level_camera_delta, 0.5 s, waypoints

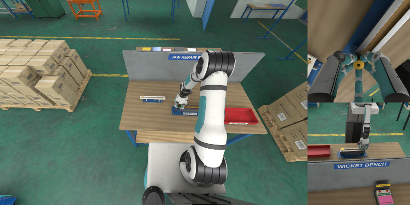R 233 848 540, 0 100 0, -35 0 -94, 23, tips 0 -20 146, 19 -6 146, 12 16 146, -11 16 146, -19 -7 146. Base. Camera 944, 0 83 56, 100 0 0

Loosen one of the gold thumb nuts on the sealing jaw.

R500500499500548500504t500497500i503499500m502502499r498502500l497499500 B500499500
